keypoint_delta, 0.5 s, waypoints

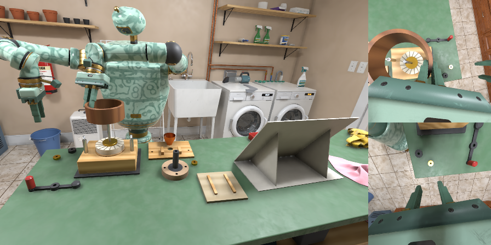R -546 299 688, 0 100 0, 36 0 -93, 40. L -348 239 690, -5 87 -50, -99 0 11, 10. Base. Camera 493, 2 39 92, 100 -6 0

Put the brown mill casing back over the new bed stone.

R500500500 L501588499511500500491500502 B500500500
